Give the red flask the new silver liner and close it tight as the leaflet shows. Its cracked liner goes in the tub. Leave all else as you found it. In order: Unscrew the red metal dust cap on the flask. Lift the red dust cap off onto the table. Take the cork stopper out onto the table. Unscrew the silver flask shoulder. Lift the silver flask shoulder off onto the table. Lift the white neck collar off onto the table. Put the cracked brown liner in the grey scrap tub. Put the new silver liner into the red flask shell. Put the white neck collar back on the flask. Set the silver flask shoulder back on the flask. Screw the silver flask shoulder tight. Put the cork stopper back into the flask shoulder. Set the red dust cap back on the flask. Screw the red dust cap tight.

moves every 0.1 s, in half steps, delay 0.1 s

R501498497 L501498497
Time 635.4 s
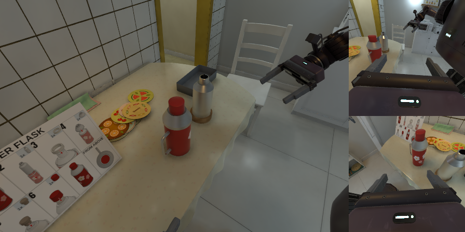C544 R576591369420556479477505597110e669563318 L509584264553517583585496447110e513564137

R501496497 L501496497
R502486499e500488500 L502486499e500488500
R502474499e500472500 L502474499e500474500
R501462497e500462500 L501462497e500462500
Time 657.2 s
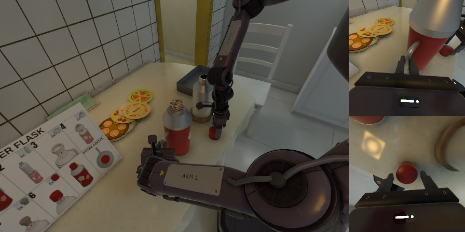C544 R542662390500600500503500600075e566538437 L481642356505547588600500494011e534558271

R483402493500496513500
R481400491500496515500e507446523
R479400492500496515500
R477400493500494515500
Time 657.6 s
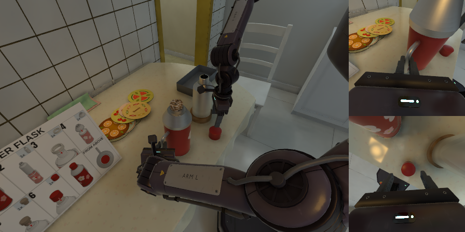C544 R538641388491600499500501600075e569527444 L481642356505547588600500494011e534558271

R474400489500494515500
R467402487499494517500
R459408483500494519500
R447416479499494517500e488458495
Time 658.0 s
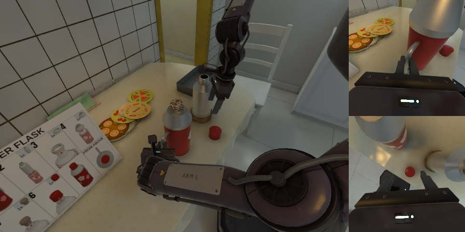C544 R531619386479598498496501600075e573517449 L481642356505547588600500494011e534558271

R435426474500496515500e473464481
R421442468500496515500e466478473
R411460465498494515500e459488471
R410474465499494517500
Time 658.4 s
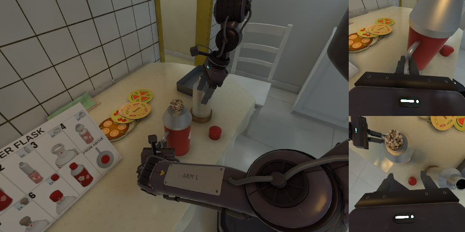C544 R517603381467594497492501600075e569509446 L481642356505547588600500494011e534558271

R415488468500496515500
R438514477500498508500
R460536487
R480540496
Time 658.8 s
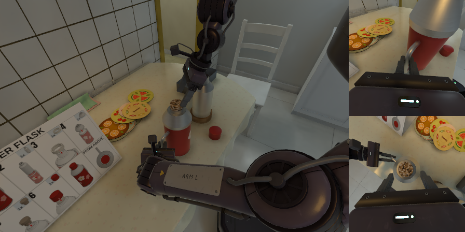C544 R499601374459591495489500599075e561510439 L481642356505547588600500494011e534558271

R489528499
R498514501
hold
hold
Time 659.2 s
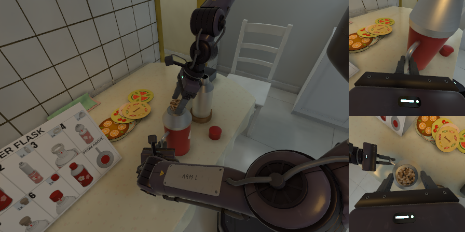C544 R495608374458591495489500599075e559513436 L481642356505547588600500494011e534558271

hold
R502498499
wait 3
R502498499500500500460
R502498499500500500460
R504498499501500502460
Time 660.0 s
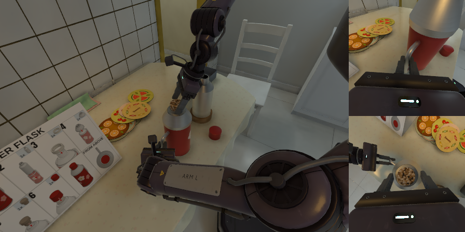C544 R495608374458591495489500599075e559513436 L481642356505547588600500494011e534558271

R504498499501500502460
R504498499500500500460
R503500501500500500490
R503494501500500500490
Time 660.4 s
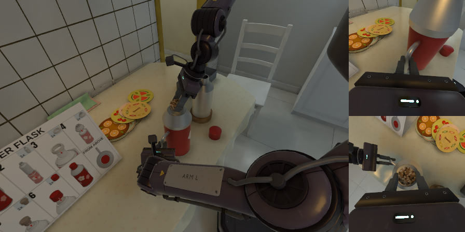C544 R495608374458590495489500599046e559514436 L481642356505547588600500494011e534558271

R503484501500500500490
R500468500
R502456499
R520450498
R549448497e513470515
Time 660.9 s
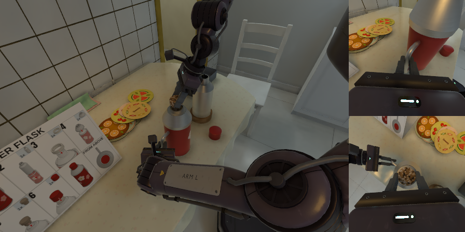C544 R495602374458590495488500599046e559511437 L481643356505547588600500494011e534558271

R574454496500498500500
R591470495
R589504495500498500500
R574548496
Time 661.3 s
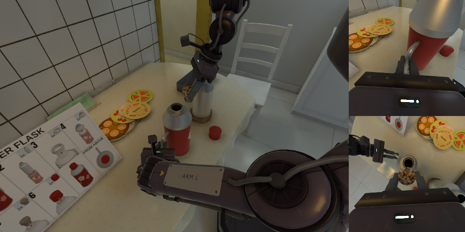C544 R509593373457590495488500599046e564506442 L481642356505547588600500494011e534558271

R555580495499496498500
R539592496e503546503
R527598498500498500500
R520598496501498502500
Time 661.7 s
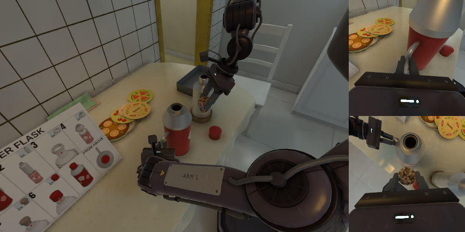C544 R522608373458591494486500599046e566514444 L481643356505547588600500494011e534558271

R518598497500496500500
R516598497
R514598498499498503500e492546480
R514598498499498503500e500554481
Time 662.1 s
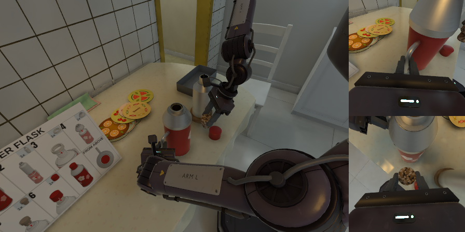C544 R525630372459591494484500599046e566526442 L481642356505547588600500494011e534558271

R512596498e509564481
R512592498498498501500e513564481
R510580499e515560481
R506564498501498502500e508546479
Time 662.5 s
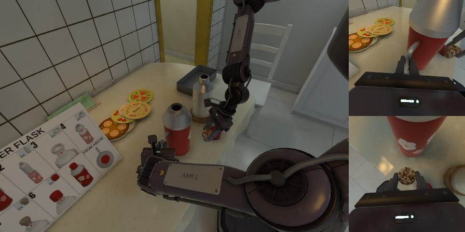C544 R528652372458591493483500598046e567539438 L481642356505547588600500494011e534558271

R501548497
R500534500
R502522499
hold
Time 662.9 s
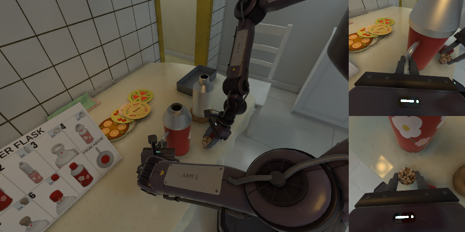C544 R528663372458590493482500598046e568546433 L481642356505547588600500494011e534558271

hold
hold
R502498499500500500530
hold
hold
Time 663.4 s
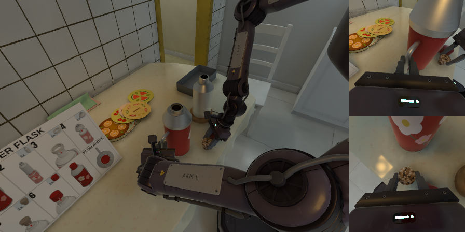C544 R528665372458590493482500598046e568547433 L481642356505547588600500494011e534558271

hold
hold
hold
R502496499
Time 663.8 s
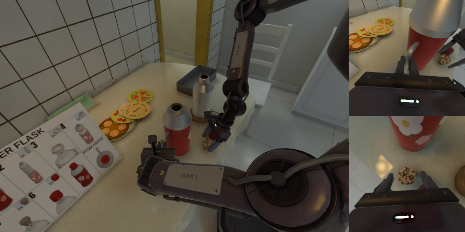C544 R528665372458590492482500598076e568547433 L481642356505547588600500494011e534558271

R509478501
R515456502497504499500
R508432498494528495500
R493416492489554493500
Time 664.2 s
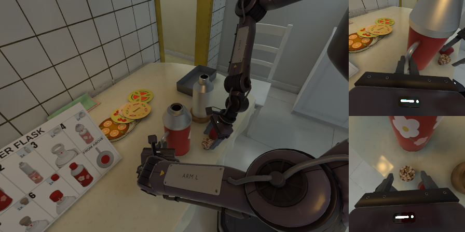C544 R530658372459591493486501599076e569544436 L481642356505547588600500494011e534558271

R481408485487570492500
R474406483484578490500e503526484
R472406484484580490500e487532464
R472408486486580490500e469530449
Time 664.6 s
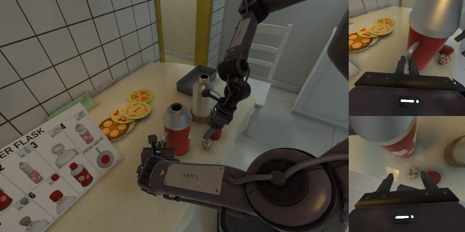C544 R525638369464593503538512592076e573546438 L481642356505547588600500494011e534558271

R477418488488572489500e458516446
R481432487489562491500e438470456
R483436486489560491500e418416467
R479432492488570489500e417384469
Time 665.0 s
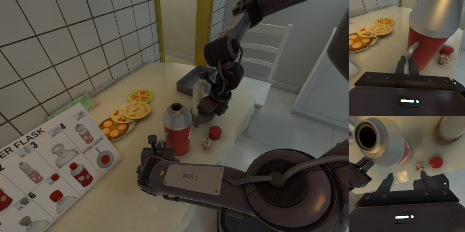C544 R520621366474596510579516560076e565547429 L481642356505547588600500494011e534558271

R475430493486578490500e434386470
R471432494486578490500e457406476
R466438500484576488500e473418481
R450448515484576488500e481418485
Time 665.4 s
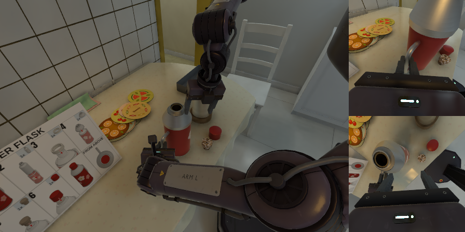C544 R514607365487599510599512506076e551524423 L481643356505547588600500494011e534558271

R434462529484576490500e485426486
R430486537484574490500e491444484
R439510538487566492500e491468478
R462534526492538496500e491500478
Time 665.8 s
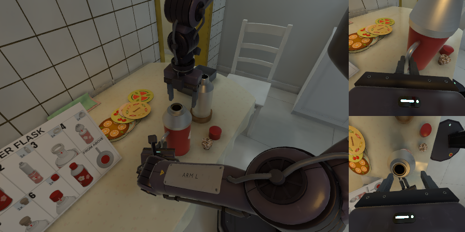C544 R499602371499600502587502451076e548508421 L481642356505547588600500494011e534557272

R485546511e491522486
R501544502e492526488
R504532501e495518489
R504514501e498508492
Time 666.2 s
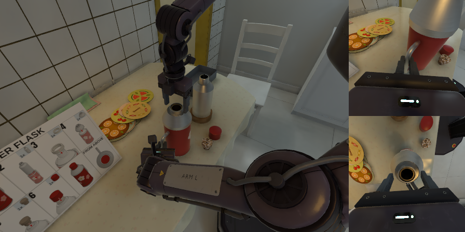C544 R496611373501600500581500442076e547510418 L481642356506547588600500494011e534558271

Re496506495
R502498499500502500500
hold
hold
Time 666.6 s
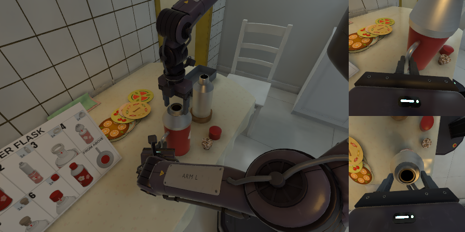C544 R495612373500600500581500441076e547511417 L481642356505547588600500494011e534558271

hold
R504498501
R504498501500500500460
R504498501500500500460
R502498499500500500460
hold
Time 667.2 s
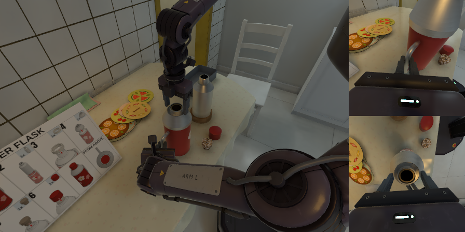C544 R496612373501600500581500441067e547511417 L481643356505547588600500494011e534558271

R504498501500500500460
R504498501501500502460
R503498501500488500490
R503498501500446500490
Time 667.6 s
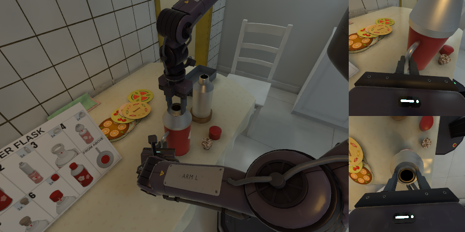C544 R496612373500600500581500442051e547511418 L481642356505547588600500494011e534558271

R504498499499406503490
R506498498498390501500e495472483
R506498498500384500500
R508498498500384500500
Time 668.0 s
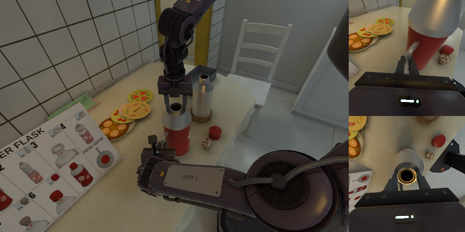C544 R495612374500600500600500505050e546507416 L481642356505547588600500494011e534558271

R506498498500388500500
R506498498500388500500
R506498498500388500500e496496489
R506498498500388500500e498512501
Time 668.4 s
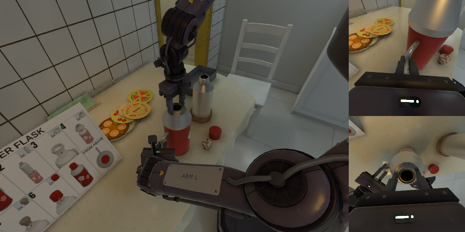C544 R496612374500600500561500579050e546501413 L481642356506547588600500493011e534558271

R504500499499388498500
R504500501499388498500e498498492
R506498500500388500500e500506500
R506498498500388500500e500508500
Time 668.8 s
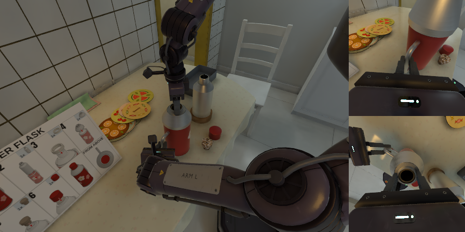C544 R496612374500600500481500598050e545501413 L481642356506547588600500493011e534557271

R504500501499388498500e496506495 Le498498513
R504500501499388498500e496508495
R504498501499388498500e497508497
R504498501499388498500e499504498
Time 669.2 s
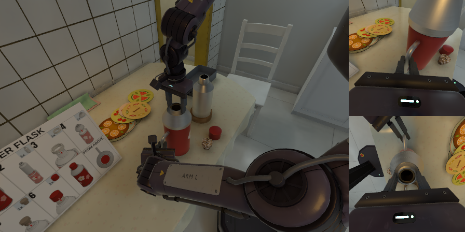C544 R496611374500600500413500550050e546501413 L481642356506547588600500493011e534557271

R504498501499388498500e498500492
R504498499499388498500
R504498499499400498500
R504498499499440498500
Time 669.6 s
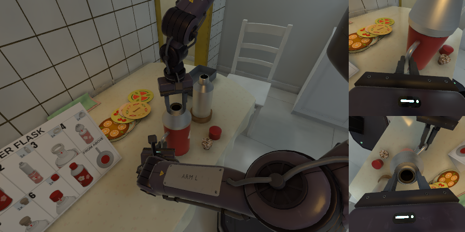C544 R496611374500600500405500469050e545500412 L481642356506547588600500494011e534558271

R506498500500480500500
hold
R504500501
R502500499499500498525
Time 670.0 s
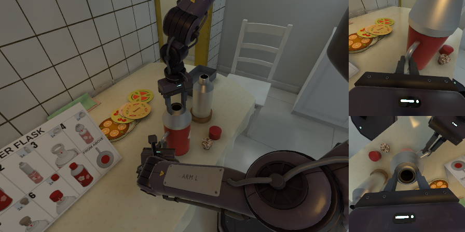C544 R496611374499600500412500453050e545497411 L481642356506547588600500493011e534558271

hold
hold
hold
R504498501
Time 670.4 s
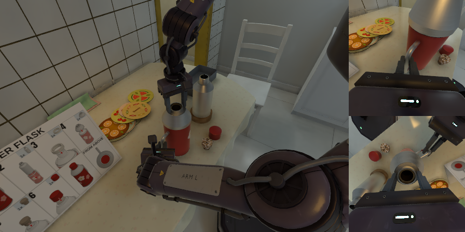C544 R496612374500600500412500453061e545498411 L481643356506547588600500494011e534558271

hold
R503498501500510500500
R502498499500548500500
R503498501500586500500
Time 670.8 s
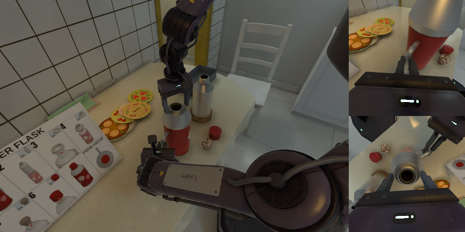C544 R496611373500600500409500460075e545498411 L481643356506547588600500494011e534558271

R503498501500602500500
R504500501500604500500
R504500501500604500500
R504498499501604502500
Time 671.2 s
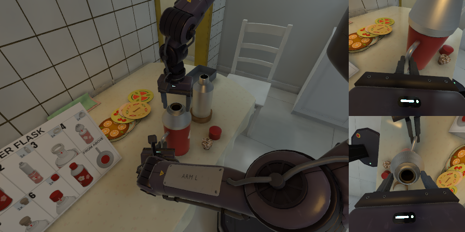C544 R496611374501600500406501534075e546504415 L481643356506547588600500494011e534558271

R502498499503606501500
R504498499500604500500
R504500499500604500500
R504500501500604500500
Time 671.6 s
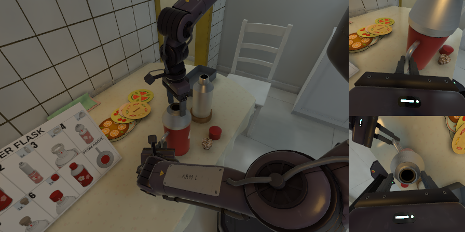C544 R496611373500600500459500591075e547511418 L481643356506547588600500494011e534558271

R502498499500604500500e502522499
R502498499500604500500e498506494
R502498499500604500500e498502494
R502498499500604500500e498500494
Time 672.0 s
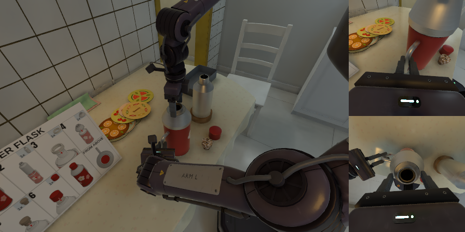C544 R496612373500600500536500593075e548515419 L481643356506547588600500494011e534557271

R504498501500604500500
R503498501500604500500e493502492
R503500501500604500500e495496491
R502498499500604500500e493498490
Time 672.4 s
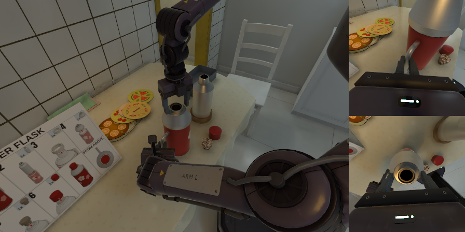C544 R496612374500600500592500539075e548515419 L481643356506547588600500494011e534558271

R504498501500604500500e496502493
R504498501500604500500e499504496
R504498501500604500500e496502493
R503498501500594500500e496504493
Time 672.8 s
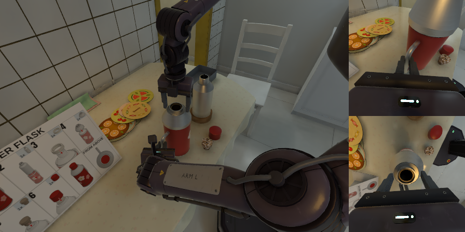C544 R496612373500600500592500462075e548515419 L481643356506547588600500494011e534557271

R502498499500556500500
hold
R504498499500502500500
hold
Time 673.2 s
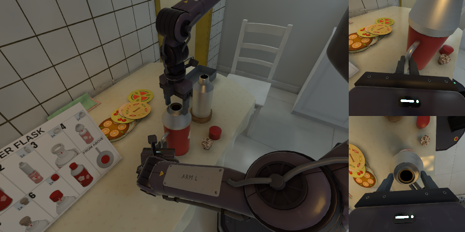C544 R496611373500600500574500432075e548515419 L481643356506547588600500494011e534558271

hold
R503498501500500500460
R503498501500500500460
R502498499500500500460
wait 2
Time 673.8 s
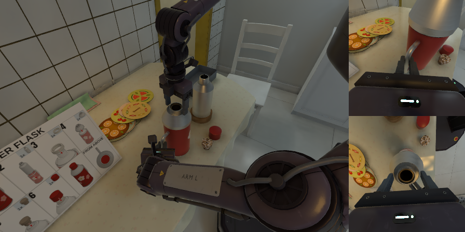C544 R496611373500600500574500432067e547515419 L481643356506547588600500494011e534558271

R504498501500500500460
R504498499500500500460
R504498499500500500490
R504498499500490500490
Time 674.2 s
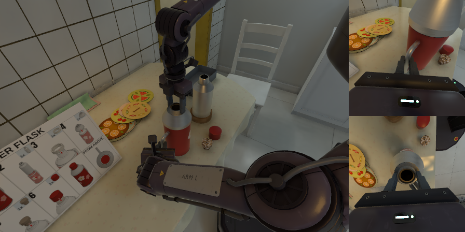C544 R496611374500600500574500432050e547515419 L481642356506547588600500494011e534558271

R504498499500452500490
R504498499500414500500e494478487
R504498499498398501500
R504498499500396500500
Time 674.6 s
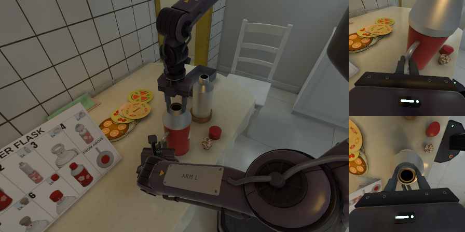C544 R496611373500600500596500471050e547512418 L481642356506547588600500494011e534557271

R504498499500394500500
R504498501500394500500e494474481
R504498499500396500500
R504498499500396500500
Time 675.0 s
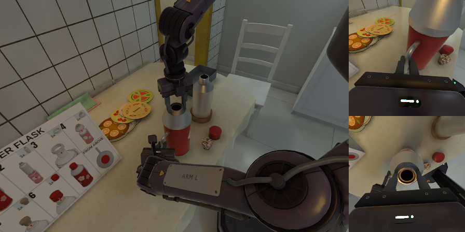C544 R496611374500600500588500548050e546507416 L481642356506547588600500494011e534558271

R504498499500396500500
R504498501500396500500
R504498499500396500500e498494492
R504498499500396500500e496506493
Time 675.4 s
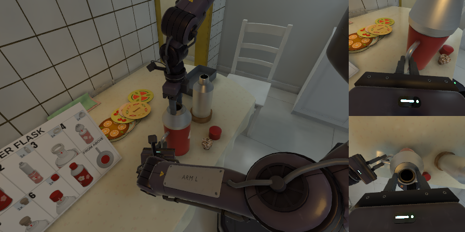C544 R496611373500600500527500596050e546501413 L481642356506547588600500494011e534558270

R502498499500396500500e496506495
R503498501498396501500e499504498
R504498501498396501500e499504498
R504498499500396500500e499502496
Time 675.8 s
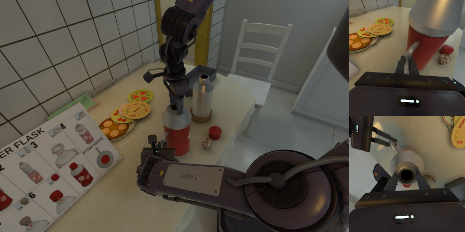C544 R496611374500600500450500587050e546501413 L481642356506547588600500494011e534558271

R504498499499396498500e496508495
R504498499499396498500e496508495
R504498499497396499500e499500496
R504498499497394499500e499502496
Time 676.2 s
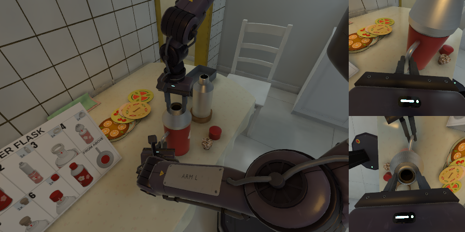C544 R496611374500600501403500526050e546501413 L481642356506547588600500494011e534558271

R504498499499394498500
R504498499499406498500
R504498499500444500500
hold
